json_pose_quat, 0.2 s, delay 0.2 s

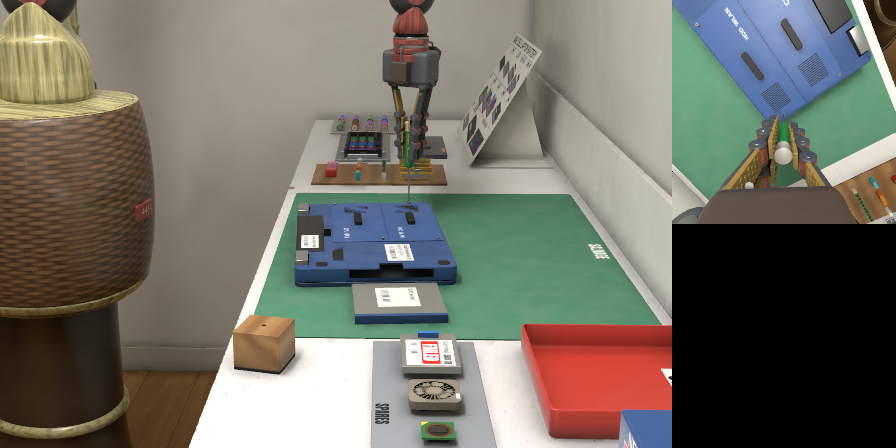R 629 223 134, 0 0 -100, -95 31 0, 13. Base. Camera 939 -1521 511, -24 93 -28, 97 25 -1
{"arm": {"position": [0.629, 0.223, 0.134], "rotation": [0.003, 0.589, -0.808, 0.000], "gripper": 0.013}, "base": [0.000, 0.000, 0.000]}

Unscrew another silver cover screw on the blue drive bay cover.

{"arm": {"position": [0.628, 0.223, 0.130], "rotation": [0.000, 0.674, -0.739, -0.002], "gripper": 0.000}}
